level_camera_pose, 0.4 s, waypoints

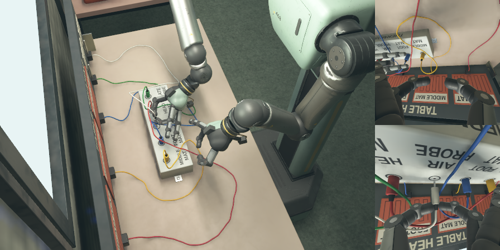R -126 1119 807, -70 56 -44, 53 0 -85, 7, tips 0 -16 129, 23 104 128, 0 9 132, -23 100 131. L 23 1018 606, -58 82 -4, 6 0 -100, 25, tips 0 22 129, 23 -103 129, 0 -21 131, -23 -103 129. Base. Camera 1225, -1 82 57, 100 1 0
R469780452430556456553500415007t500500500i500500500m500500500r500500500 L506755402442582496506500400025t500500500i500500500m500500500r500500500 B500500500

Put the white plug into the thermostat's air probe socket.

R469783452430556456553500415000t500508496i500499500m500488493 L506755402443582496506500400025t500501500r500499500
